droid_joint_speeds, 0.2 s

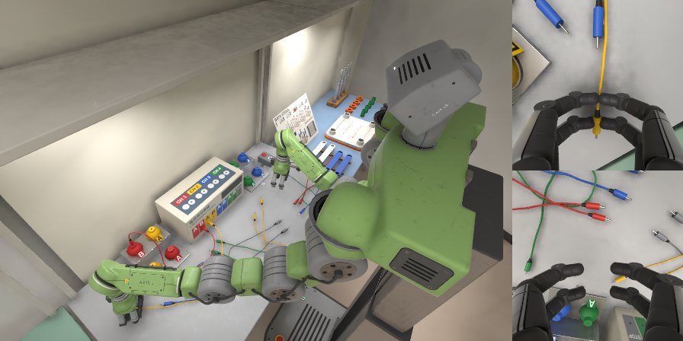R joints 8 -27 74 67 118 150 6, 443 -248 101, -1 0 -100, -26 97 0, 33, tips 18 -25 131, 18 24 131, -18 24 130, -18 -25 131. L joints 32 32 26 32 36 -108 -41, 560 487 13, 1 -1 -100, -72 69 -2, 0, tips 18 8 129, 18 -6 130, -18 -11 129, -18 10 129. Torso joints 719. Base. Camera 59 535 977, 41 -61 -68, -82 -58 3

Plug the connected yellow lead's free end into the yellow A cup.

[0.00, 0.00, 0.00, 0.00, 0.00, 0.00, 0.00, 0.73, 0.000, 0.000, 0.000, 0.000, 0.000, 0.000, 0.000, 0.000, 0.000, 0.000, 0.000, 0.000, 0.08, -0.52, 0.63, 0.30, 0.53, -0.23, 0.52, 1.00, 0.000, -0.001, 0.006, 0.000, 0.000, 0.000, 0.000, 0.000, 0.000, 0.000, 0.000, 0.000, 0.000, 0.000, 0.000, 0.00]
